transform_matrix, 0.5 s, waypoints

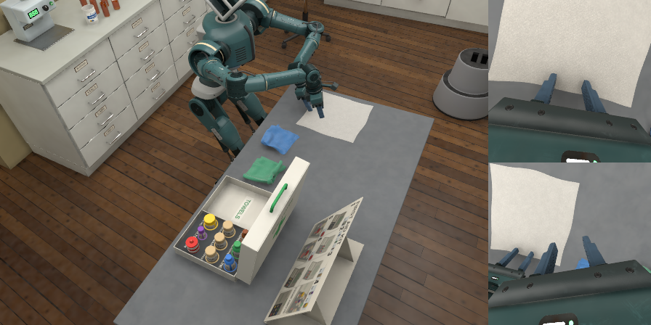R 569 -148 147, 23 13 -96, 42 -91 -2, 49. L 465 15 17, 44 -1 -90, -1 -100 0, 49. Base. Camera 1024 -1455 1343, -38 56 -74, 87 49 -8
right matrix: 0.877 0.420 0.232 0.569 0.399 -0.907 0.132 -0.148 0.266 -0.023 -0.964 0.147; gripper: 0.049
left matrix: 0.898 -0.007 0.439 0.465 -0.005 -1.000 -0.006 0.015 0.439 0.003 -0.898 0.017; gripper: 0.049
base: 0.000 0.000 0.000

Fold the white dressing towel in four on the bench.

right matrix: 0.954 0.197 0.228 0.583 0.187 -0.980 0.066 -0.082 0.236 -0.020 -0.971 0.111
left matrix: 0.947 -0.006 0.320 0.407 -0.005 -1.000 -0.006 0.015 0.320 0.004 -0.947 0.013
